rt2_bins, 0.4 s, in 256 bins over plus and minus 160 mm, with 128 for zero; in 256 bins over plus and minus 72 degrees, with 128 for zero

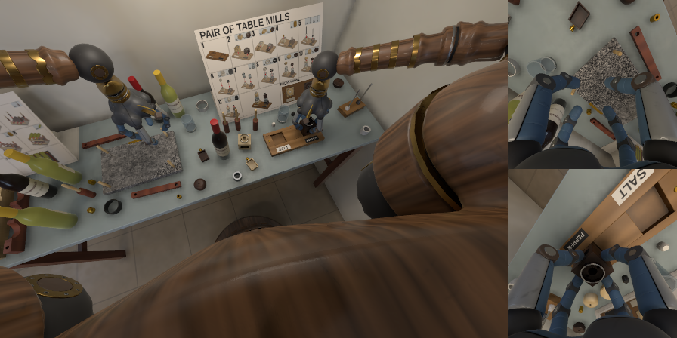R 486 -420 923, -6 -6 -100, 100 1 -6, 50, tips 0 -35 178, 36 0 179, 0 35 178, -34 0 178. L 599 205 1019, 0 0 -100, -100 -5 0, 70, tips 0 45 179, 45 0 179, 0 -45 179, -45 0 179. Base. Camera 91 -21 1618, 36 -13 -92, -34 -94 0

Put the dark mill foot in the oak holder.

0 129 129 124 131 125 128 209 128 128 128 128 128 128 128 127 128 128 128 128 128 128 128 128 128 128 164 128 128 128 128 128 128 128 128 128 128 128 128 128 128 128
